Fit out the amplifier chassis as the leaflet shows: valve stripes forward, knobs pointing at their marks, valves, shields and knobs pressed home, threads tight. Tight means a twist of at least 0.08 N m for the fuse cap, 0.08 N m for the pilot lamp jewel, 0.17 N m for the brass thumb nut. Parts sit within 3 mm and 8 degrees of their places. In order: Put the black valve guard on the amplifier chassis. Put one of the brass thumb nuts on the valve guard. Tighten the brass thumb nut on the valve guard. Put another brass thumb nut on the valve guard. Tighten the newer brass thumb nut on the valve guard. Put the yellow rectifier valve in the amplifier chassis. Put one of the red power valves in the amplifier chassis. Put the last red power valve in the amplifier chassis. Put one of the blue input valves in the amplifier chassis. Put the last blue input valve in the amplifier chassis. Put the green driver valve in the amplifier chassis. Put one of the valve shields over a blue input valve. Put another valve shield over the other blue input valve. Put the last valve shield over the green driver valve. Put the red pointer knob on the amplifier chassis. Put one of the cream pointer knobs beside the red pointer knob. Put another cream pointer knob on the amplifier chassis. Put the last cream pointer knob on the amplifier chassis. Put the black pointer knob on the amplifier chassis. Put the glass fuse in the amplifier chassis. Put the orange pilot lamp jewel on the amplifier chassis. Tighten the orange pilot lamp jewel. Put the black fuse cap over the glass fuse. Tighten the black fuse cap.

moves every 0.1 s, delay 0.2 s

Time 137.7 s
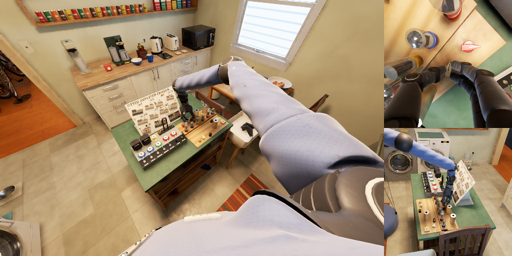C549 R495707453517599497403517518009t500484677i515515678m485515678e549565386 E483549

R501499499i500497499m500496499
R500496500500498500500i500496499
R497496501500495500500t500505499
R493498504500492500500m500495498
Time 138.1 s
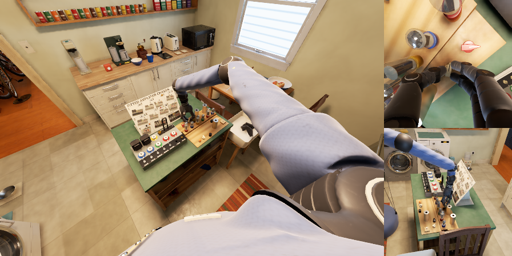C549 R495707453517599497403517518007t500486676i515515678m485515678e549565386 E483549

R490500505500489500500e463518494
R490501506500488500500e464521493
R493504503500491500500
R497506501500495500500
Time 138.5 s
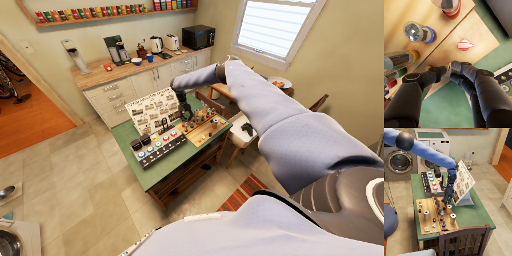C549 R491706456517599499402517507007t500486677i515515678m485515678e546565386 E483549

R501505499
hold
R503502498
hold
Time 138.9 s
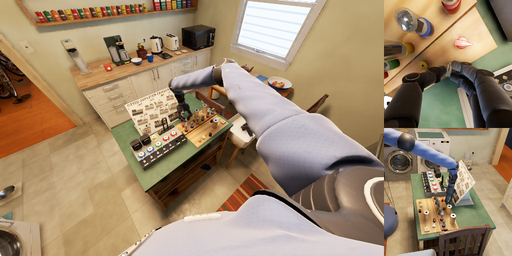C549 R489707457517599500401517498007t500486677i515515678m485515678e543567385 E483549

hold
Rt500502499i500498499m500498499
Rt500501500i500500501m500500501
Rt500499500i500502500m500502500
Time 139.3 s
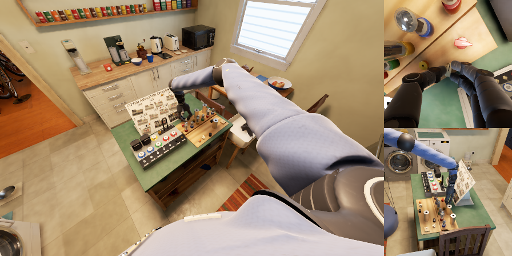C549 R489707457517599500401517498007t500486677i515515678m485515678e543567385 E483549

Rt500498500i500503500m500503500
Rt500496500i500504500m500504500
Rt500491500i500508500m500508500
Rt500490500i500507500m500508500
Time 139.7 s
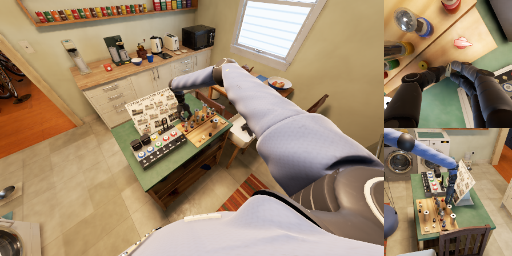C549 R489707457517599500401517498011t500484677i515517678m485517678e543567385 E483549

Rm500505500
Rt500497499
Ri500501500
R503498498
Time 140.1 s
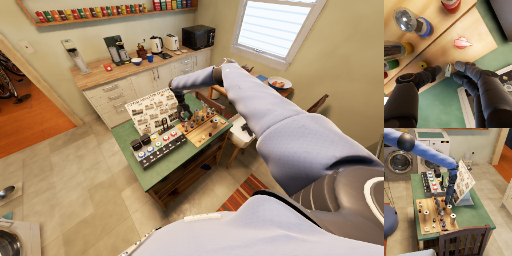C549 R489708457517599500401517498028t500474677i515524678m485525678e543567385 E483549

R503492499
R505481499500499501500
R509470498499496502500
R521464499498490505500
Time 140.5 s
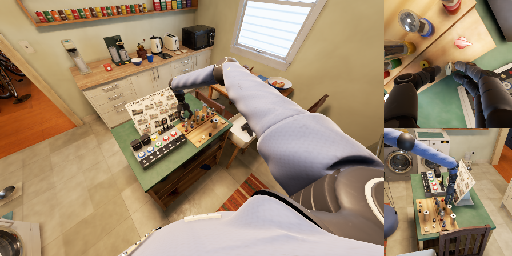C549 R489705457517599500401517498029t500473676i515525678m485525678e543566385 E483549

R534465500498482508500e534474504
R542475500497479510500
R539495500498479510500
R529514500498484508500e518520499
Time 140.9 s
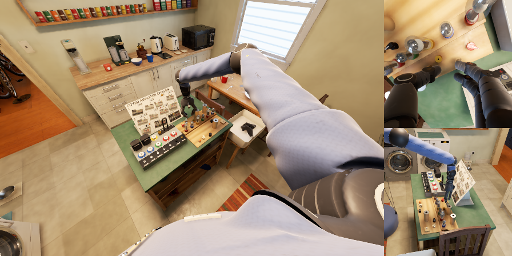C549 R496692457511599501402511484029t500473676i515525678m485525678e560554387 E483549

R516524500499491504500e499533500
R506524499
R501517499
R501510498
